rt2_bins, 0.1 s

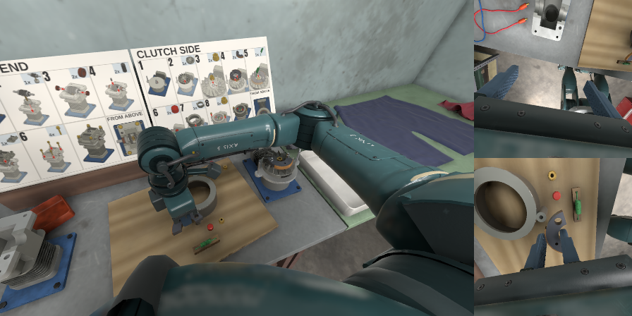R 355 6 903, 0 1 -100, -99 -17 0, 24. L 299 330 1127, 0 0 -100, 0 -100 0, 110. Base. Camera 105 -30 1310, 66 -27 -70, -37 -93 0

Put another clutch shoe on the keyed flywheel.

0 134 107 136 129 128 116 253 128 128 128 128 128 128 0 128 128 128
